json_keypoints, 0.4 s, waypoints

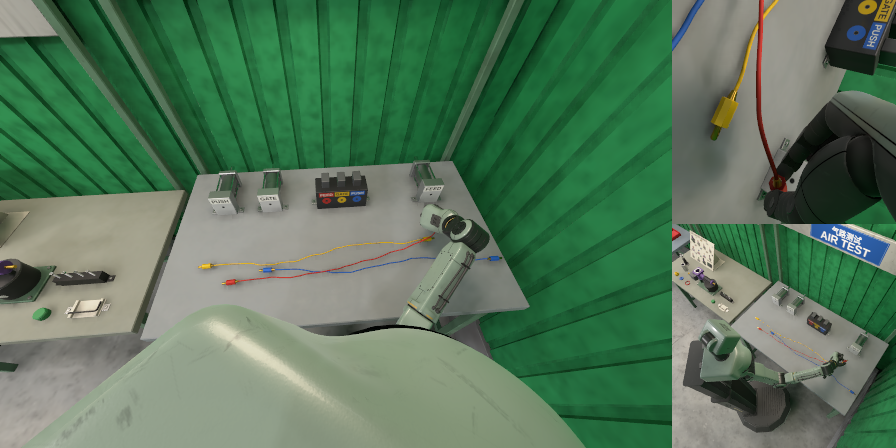R 728 138 84, 84 -4 -55, -14 95 -28, 3, tips 20 42 148, 21 74 150, 8 54 75, -14 52 67. Base. Head 43 54. Camera 83 50 790, 42 40 -81, 68 -73 0
{"arm": {"points": [627.3, 142.7, 150.1, 729.2, 127.2, 87.4, 725.9, 149.2, 81.0], "thumb": [20.2, 42.0, 147.8], "index": [21.0, 74.0, 149.8], "middle": [8.3, 54.4, 75.4], "ring": [-13.6, 52.1, 67.1]}, "base": [0.0, 0.0, 0.000], "head": [0.754, 0.949]}

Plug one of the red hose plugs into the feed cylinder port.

{"arm": {"points": [694.1, 130.1, 152.7, 789.8, 167.2, 89.6, 778.1, 182.4, 84.0], "thumb": [20.7, 54.1, 144.3], "index": [23.5, 59.8, 145.5], "middle": [8.3, 53.8, 75.8], "ring": [-13.6, 51.4, 67.6]}, "base": [-0.1, 0.0, -0.001]}
